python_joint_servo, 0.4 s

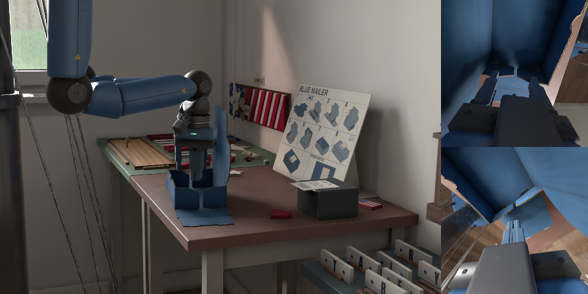R joints -15 -12 108 1 -97 -41, 349 -139 100, -1 1 -100, 83 -55 -1, 1. L joints -21 -2 94 0 -91 -78, 400 90 72, 1 0 -100, -99 17 -1, 62. Torso joints 801. Base. Camera -49 -1502 427, 32 93 -18, 95 -32 0
right.servo_j([-0.267, -0.203, 1.890, 0.012, -1.695, -0.719])
right.gripper.move(0.001)
left.servo_j([-0.372, -0.035, 1.638, -0.001, -1.591, -1.365])
left.gripper.move(0.062)
torso.move(0.801)
base.move(0.000, 0.000, 0.000)

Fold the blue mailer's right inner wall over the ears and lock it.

right.servo_j([-0.129, -0.223, 1.869, 0.005, -1.648, -0.536])
right.gripper.move(0.000)
left.servo_j([-0.370, -0.026, 1.593, 0.002, -1.572, -1.365])
left.gripper.move(0.063)
torso.move(0.800)
